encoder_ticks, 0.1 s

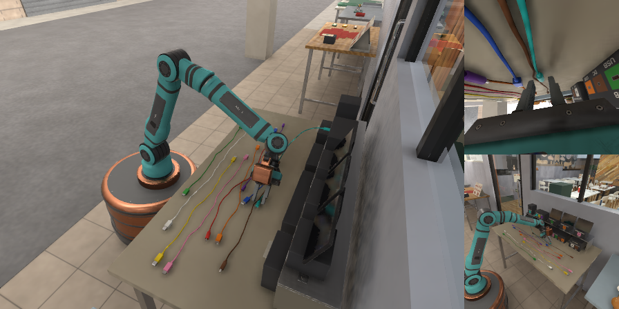R joints 22 19 98 -53 65 105, 723 -441 24, -15 -72 -68, 98 -21 0, 27. Camera 773 -1183 783, -17 79 -60, 98 22 1
2298,2266,3158,1449,2789,3238,27

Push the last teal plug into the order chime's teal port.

2298,2267,3161,1448,2787,3241,27
